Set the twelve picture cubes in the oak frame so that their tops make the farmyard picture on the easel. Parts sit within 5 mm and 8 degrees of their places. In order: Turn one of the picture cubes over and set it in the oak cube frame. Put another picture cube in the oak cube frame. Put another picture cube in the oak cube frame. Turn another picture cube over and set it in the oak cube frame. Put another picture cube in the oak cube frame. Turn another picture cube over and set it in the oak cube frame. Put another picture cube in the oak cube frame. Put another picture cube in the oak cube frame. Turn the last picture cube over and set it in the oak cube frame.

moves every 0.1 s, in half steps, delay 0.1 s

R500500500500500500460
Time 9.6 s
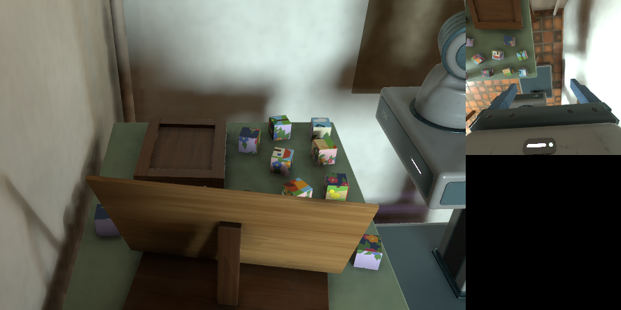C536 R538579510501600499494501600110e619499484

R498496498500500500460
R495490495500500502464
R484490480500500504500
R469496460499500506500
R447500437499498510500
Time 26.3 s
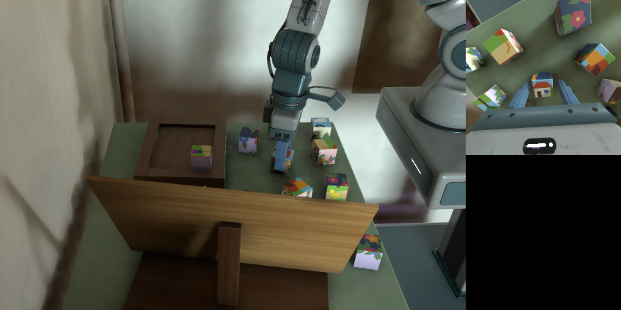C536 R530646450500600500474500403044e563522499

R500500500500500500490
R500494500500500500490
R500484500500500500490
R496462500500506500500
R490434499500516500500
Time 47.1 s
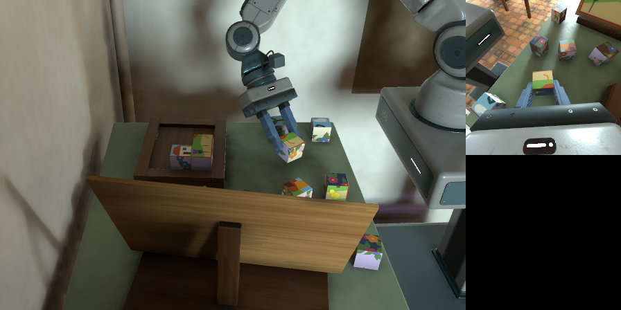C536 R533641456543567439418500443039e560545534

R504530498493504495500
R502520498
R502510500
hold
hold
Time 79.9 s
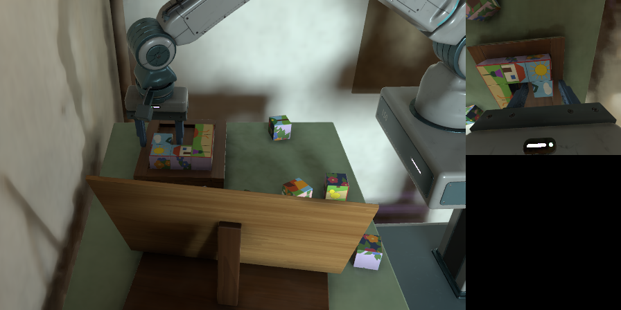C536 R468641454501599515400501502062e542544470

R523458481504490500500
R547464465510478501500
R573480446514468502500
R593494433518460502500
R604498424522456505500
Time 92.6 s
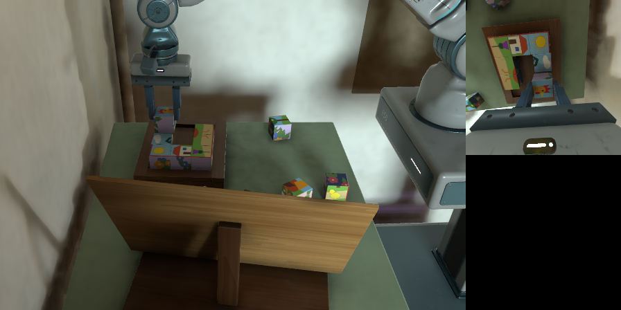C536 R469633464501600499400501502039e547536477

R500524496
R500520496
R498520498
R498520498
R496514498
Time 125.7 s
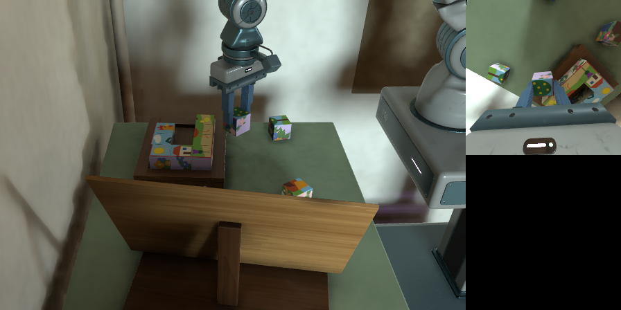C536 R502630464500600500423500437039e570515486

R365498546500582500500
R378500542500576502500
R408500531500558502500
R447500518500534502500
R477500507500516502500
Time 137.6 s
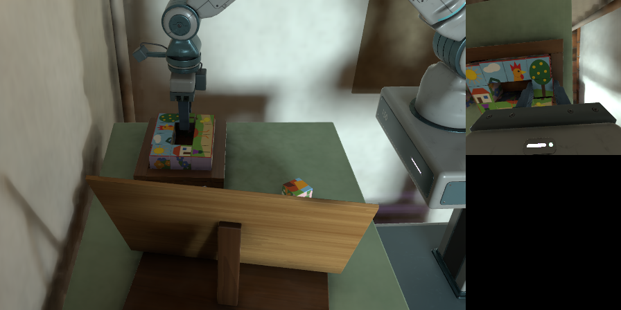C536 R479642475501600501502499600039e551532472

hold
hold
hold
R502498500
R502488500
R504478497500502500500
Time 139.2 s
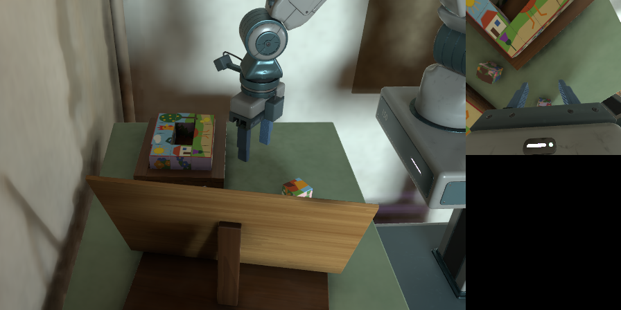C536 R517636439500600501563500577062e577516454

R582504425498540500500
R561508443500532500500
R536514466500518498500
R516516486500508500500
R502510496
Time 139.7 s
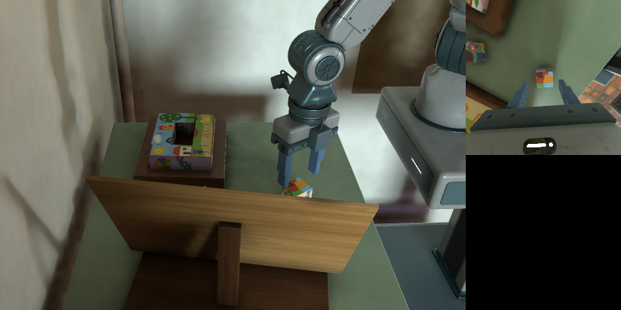C536 R534638424500600501583500556062e589513446

hold
hold
hold
R502504502
R502510504498498500500
R502520504
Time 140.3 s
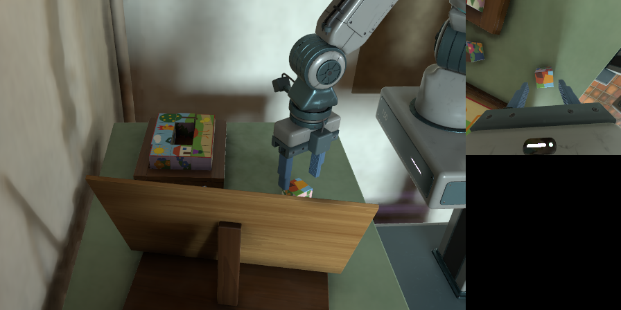C536 R534639424500600501583500555062e589514445

R500524504
R500520502
R500514500
hold
hold
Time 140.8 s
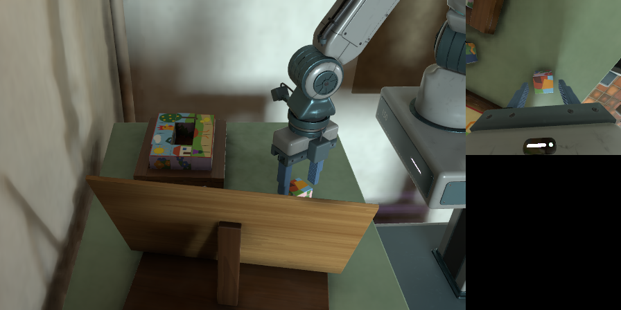C536 R535644425500600500583500556062e586516444

hold
R500500500500500500460
R500500500500500500460
R500500500500500500460
R500500502500500500490
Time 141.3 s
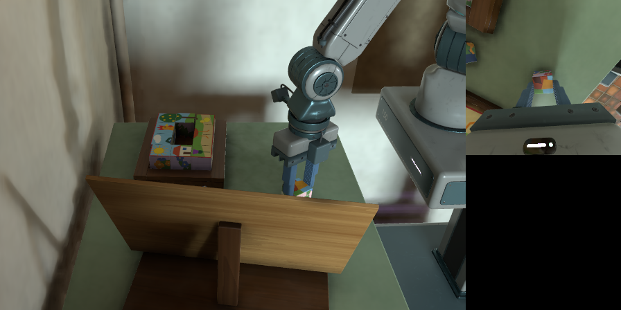C536 R535644424500600500583500556039e586516443

R500494502500500500490
R500484500500500500490
R496460501500494500500
R489432509500484500500
R475424521500466502500
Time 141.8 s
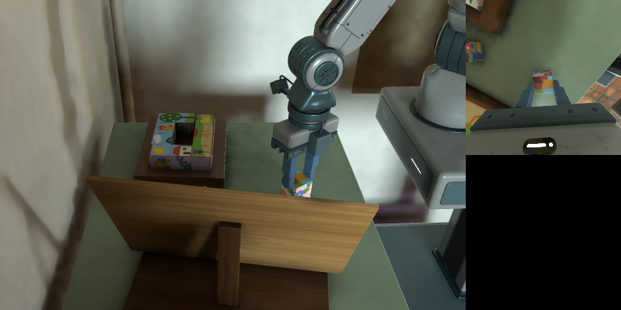C536 R534638425500600500581500559039e588514445

R455438535498442502500
R438462543498424502500
R429484550496412503500
R427496552496406503500
R427500554494406501500
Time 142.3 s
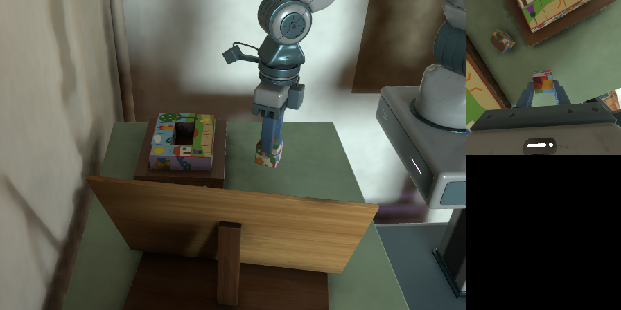C536 R519626435499600495528505596039e586510458

R427502554494406499500
R425500553494404499500
R427500552496404500500
R427500552496404498500e436540532
R427500552497404496500e434548530
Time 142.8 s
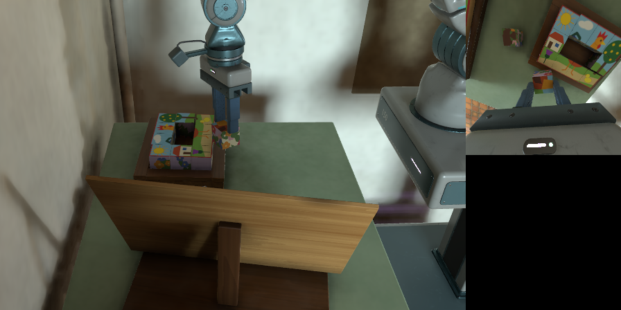C536 R499626449507599491443511581039e568517469

R427502552497404496500
R431502550498412496500
R440500543498422496500
R456500531500440496500
R473500521500464498500
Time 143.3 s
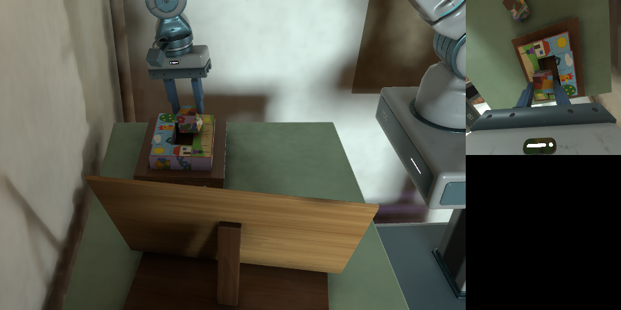C536 R481627462517599498402517514039e551531477

R489500509500484500500
hold
hold
R498500500500500500500
R498504502500498498500
R498508504500498496500
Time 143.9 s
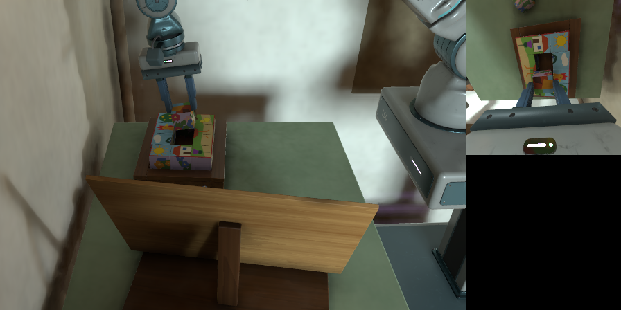C536 R478627464517599499402517502039e548535478

R498510504
R500510502
R500508500
R498506502
R498504504
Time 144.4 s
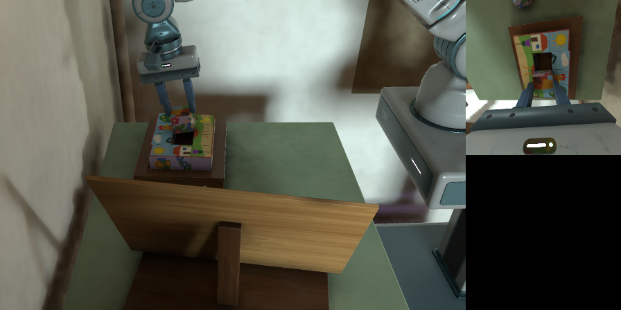C536 R478629464519598500402519502039e547537478

R497502506500500502500
R497502506499500506500
R500504502501500512500
R502506500502500518500
R506506499500500518500
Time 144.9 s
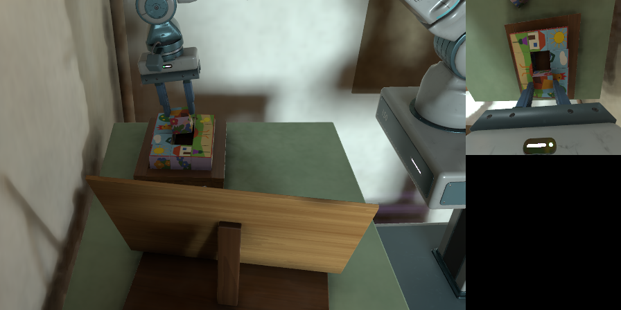C536 R477630465514599500401514502039e548535479

R504506500500500514500
R502508500501500508500
R502510500500500504500
R502512500500500504500
R500512500
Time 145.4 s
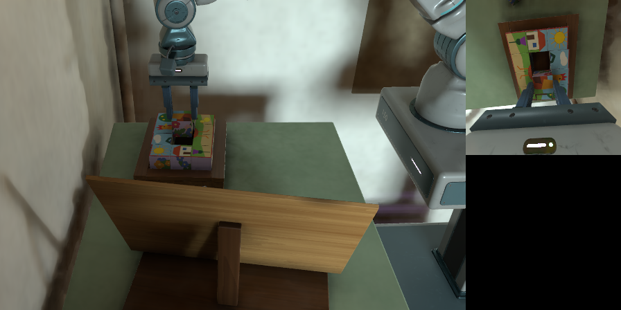C536 R478633465503600500400503502039e552530479

R498510500
R498510500
R500512500
R500512500
R498508502
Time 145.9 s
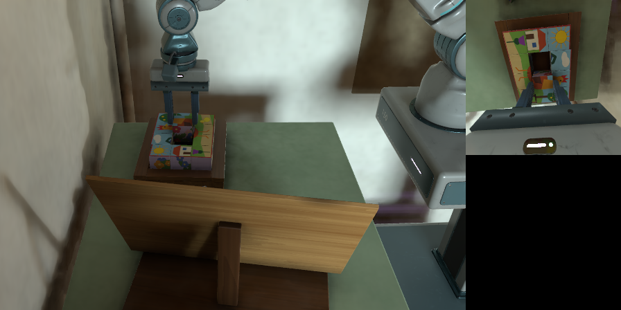C536 R478636465502600500400502502039e551531478

R498506502
R500506500
R500506500
hold
hold
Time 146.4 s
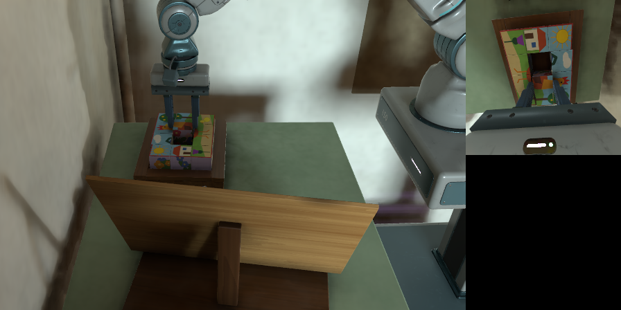C536 R478638465502600500400502502039e551532478

hold
R498500500500500500523
hold
hold
hold
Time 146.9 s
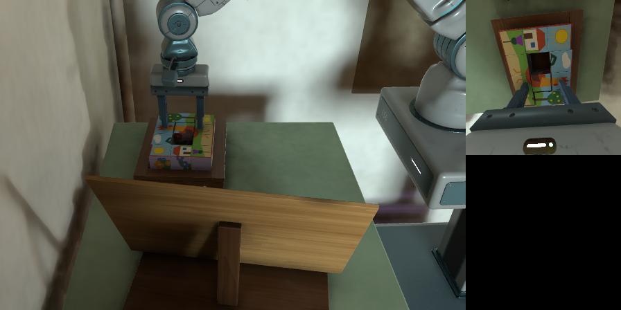C536 R478638465502600500400502502062e551532478

R502494498
R502482498
R504476486494510501500
R508482465483526504500
R515490439471542507500
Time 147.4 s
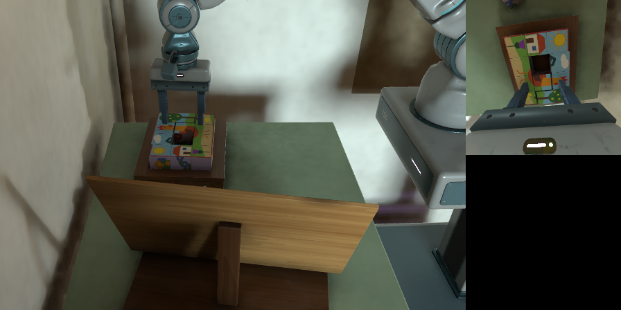C536 R479634463501600497400502508062e552530479

R519494414460558511500
R523498396453570518500
R523500390454576527500
R523500394458574531500
R522500400466570534500
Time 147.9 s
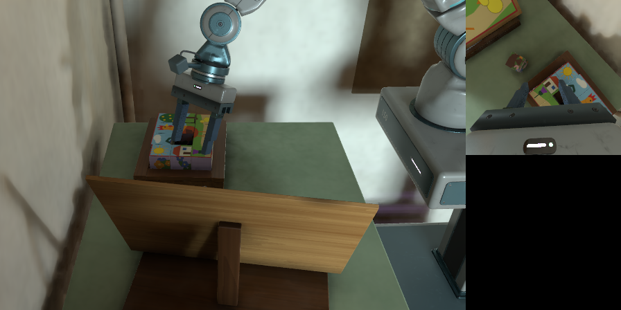C536 R484633437473590467423500563062e561522480

R521502412474564533500
R519506424480554532500e490508471
R515512445487540525500e479518473
R508516471492522513500
R502514486497508506500
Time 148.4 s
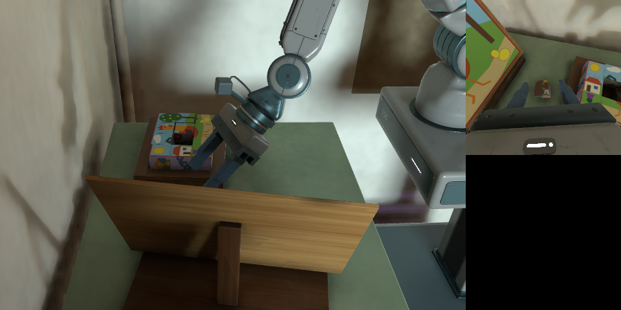C536 R490635418436572474463500593062e562521473

hold
R500502500
hold
hold
R500504502
R502510502500502500500
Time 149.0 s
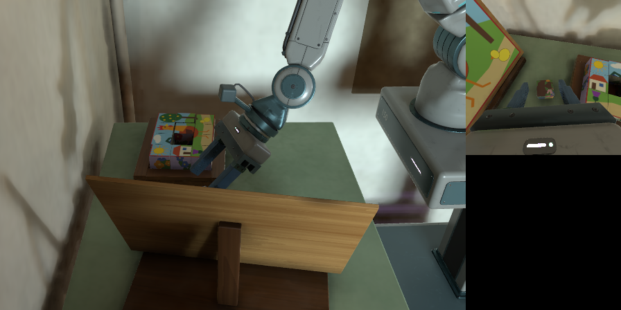C536 R490637417434571475464500593062e560523471

R502522502
R502534502
R500542502
R500540500
R500528500
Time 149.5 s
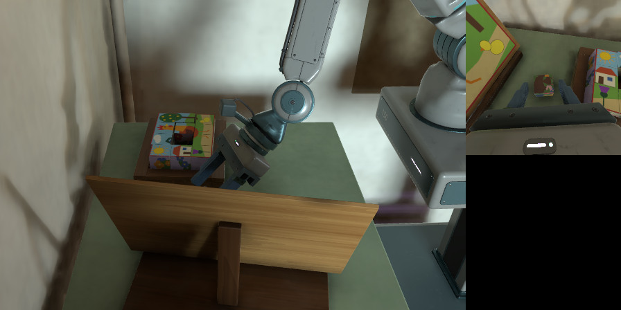C536 R490645418434571476465500594062e555528471

R500514500
hold
hold
hold
R500500500500500502460
R500500500500500500460
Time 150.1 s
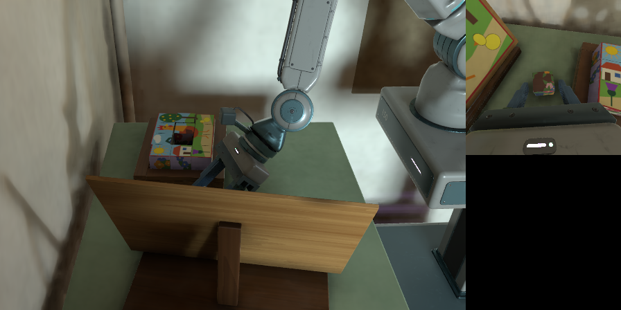C536 R490648418434571476465500594062e552531471

R500500500500500500460
R500498500500500500490
R500494500500500500490
R500484500500500500490
R504466502500496496500
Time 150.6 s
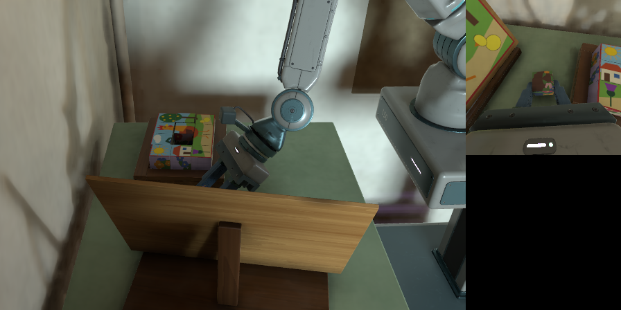C536 R490647418434571475465500594039e553530471

R509444509503492490500
R514440516508486485500
R520458517510482481500
R522478519511480479500
R522488521511480477500
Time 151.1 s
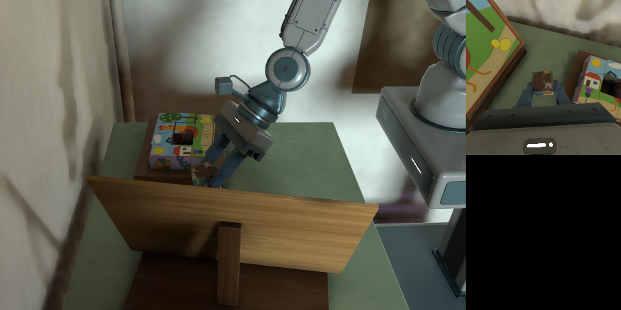C536 R493635421446580473454499589039e566519470

R524492521513478475500
R526494519515476476500
R529498524521472474500
R536502535528466469500
R545504542537460464500
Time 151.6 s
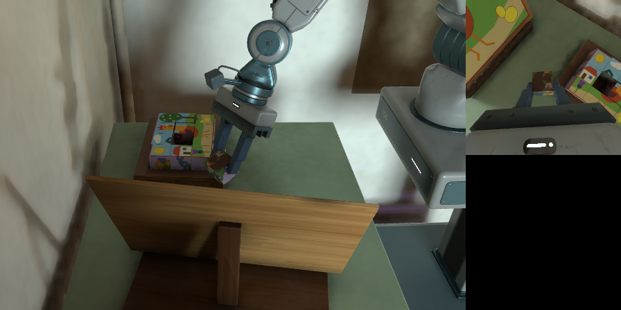C536 R501634427473593476434500575039e576515458

R552502549547454461500
R554502551553450462500e503522444
R554502551556448467500
R554502551560448473500
R556504551563448479500
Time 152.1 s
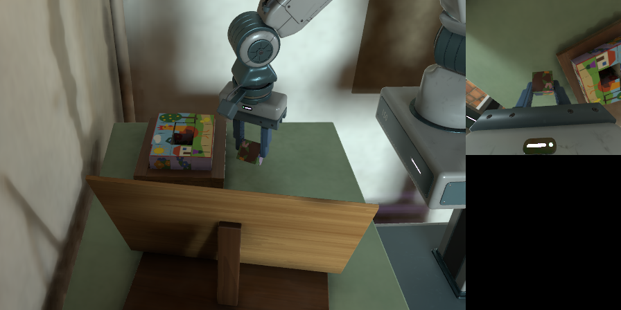C536 R515633440507598518407500538039e577519446

R554510549562450487500
R551518545559452493500
R544530538551458496500
R531544526538470499500
R518552516522482501500
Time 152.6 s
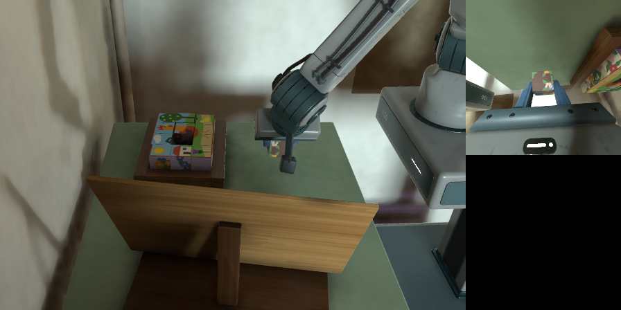C536 R528638452497575566400500496039e585525428

R509550507510492501500e499538460
R504536500502496500500e495528473
R500522498
R500510500
hold
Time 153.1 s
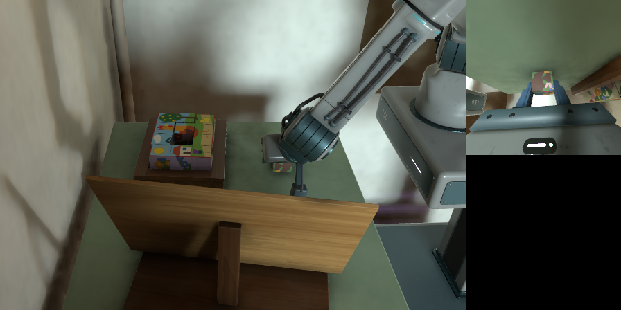C536 R529647454492570571401500489039e586534419

hold
R500500500
hold
hold
hold
R500500500500500500523
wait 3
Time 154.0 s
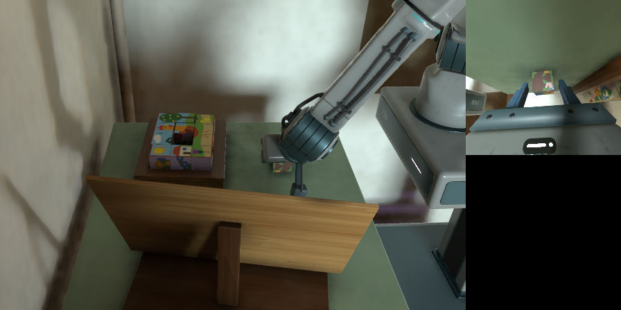C536 R529647454492571570401500489062e585534419

R500500502498500500500
R500502502494500499500
R502504502484500498500
R502502502468500496500
R500498502454500496500
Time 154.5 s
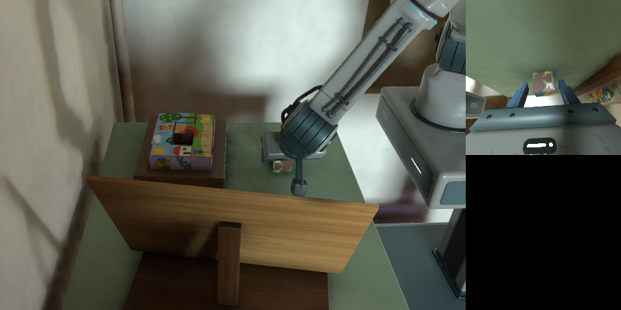C536 R530648454493577564401500489062e585532421

R500498502444500495500
R500500502444500493500
R500498502448500494500
R500498502452500494500
R500498502456500497500
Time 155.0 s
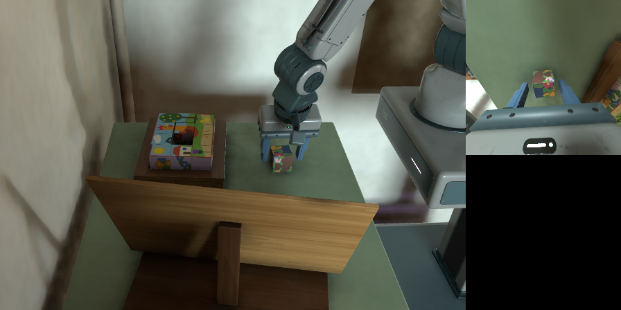C536 R530648454498598521401500490062e579517449

R498500502460500497500
R500500502464500496500
R500500502464500496500
R502502502464500496500
R502502502462500495500
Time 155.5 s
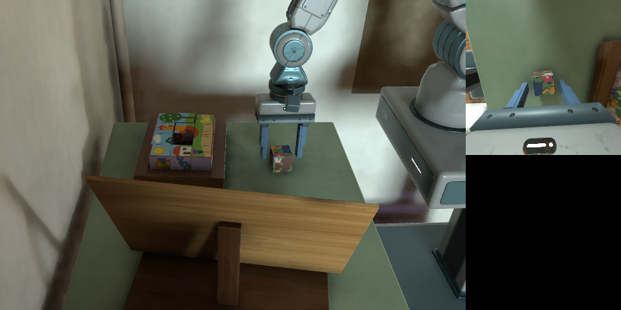C536 R529647454501599485401500490062e573513474

R500500500460498495500
R500500502460498495500
R500502502458500495500e477534604
R502502500456500495500
R502500500454500494500
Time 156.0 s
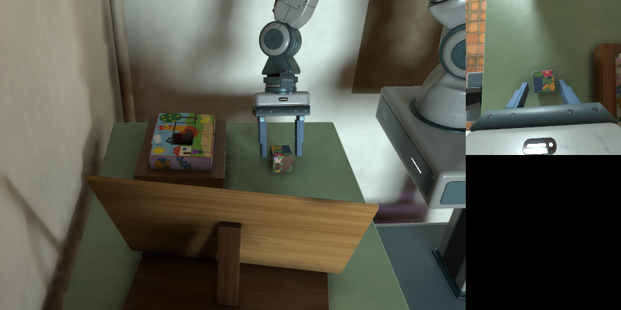C536 R529647455505587450401500490062e567519501

R500500502460500497500
R500500502474500499500
R500500498486500498500
R500500498
hold
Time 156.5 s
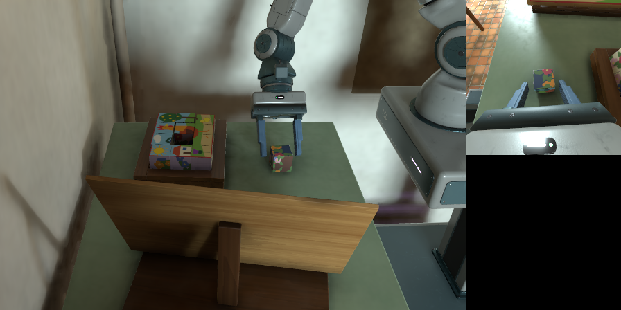C536 R529647455507571430401500490062e564530522

hold
R500500500500500500460
R500500500500500500460
R500500500500500500460
R502500500500500500490
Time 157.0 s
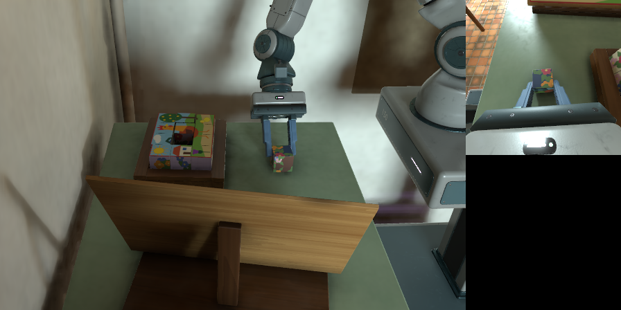C536 R529647455507571430401500490039e563530522

R502500500500500500490
R500490500500500500490
R500480500502502500500
R498478502512504501500
R496484501524508501500
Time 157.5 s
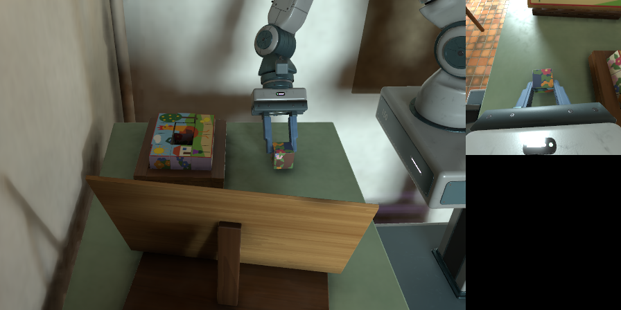C536 R529644455506572431400500491039e565528521

R496492502534510500500
R496496503540512501500
R494496503542514501500
R494498503540514501500
R496498503536512500500
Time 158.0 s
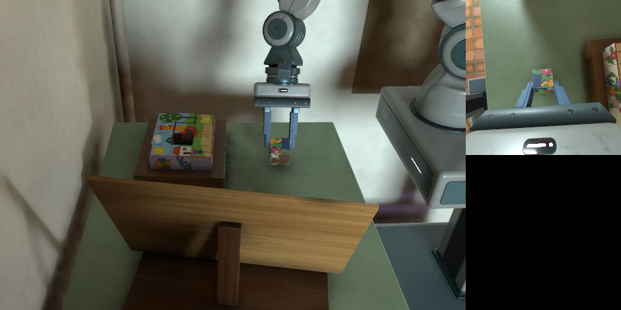C536 R528643456500591459400500502039e571515499

R496498503534512498500
R496498501535512496500
R496500501535512496500
R496500503535512496500
R496500503537512494500
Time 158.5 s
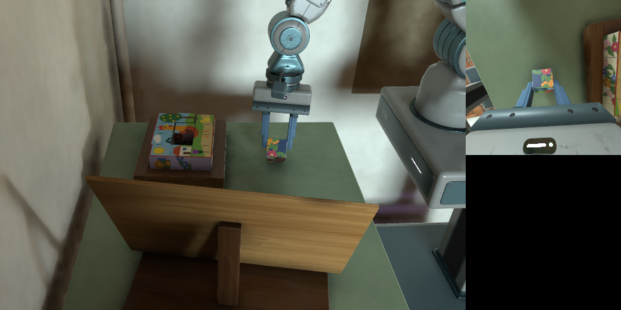C536 R527643457499600490401500513039e576511476

R494500503541514493500
R494500503545516491500
R493502505554518486500e485544393
R493502507563520481500
R491500507563522479500
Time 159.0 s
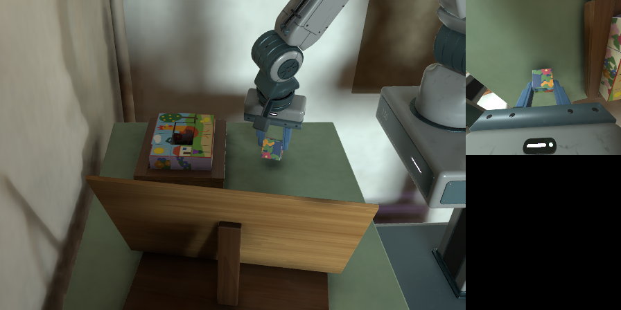C536 R525643458510594533404500527039e575517452

R493500507559520481500
R495508505542514483500
R498518502526510489500
R500518504513506494500
R502514502
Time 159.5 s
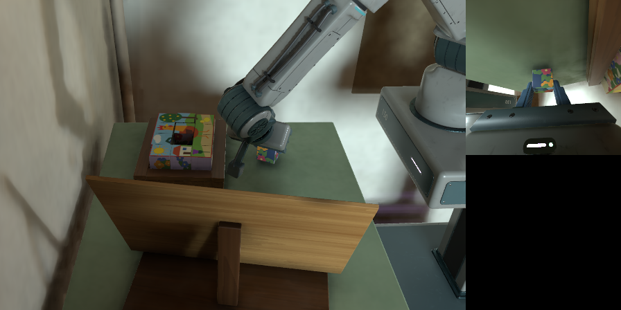C536 R523645459528572564409499541039e566536432

R502510500
hold
hold
R500500500500500500500
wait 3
R500500500500500500523
